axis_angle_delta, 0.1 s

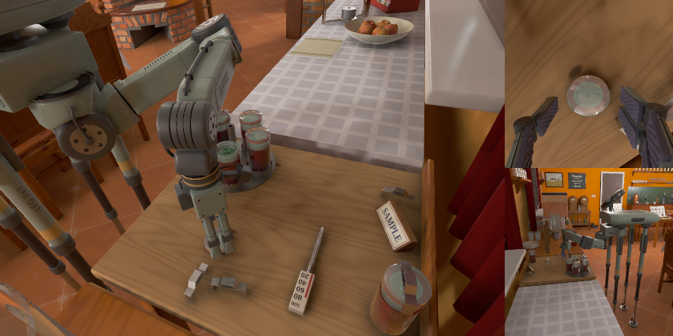R 568 -57 43, 0 0 -100, 71 -70 0, 76. Base. Camera 802 -331 504, -34 67 -66, 91 40 -7

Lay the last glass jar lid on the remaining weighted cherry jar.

position: 0.0 0.1 -0.3
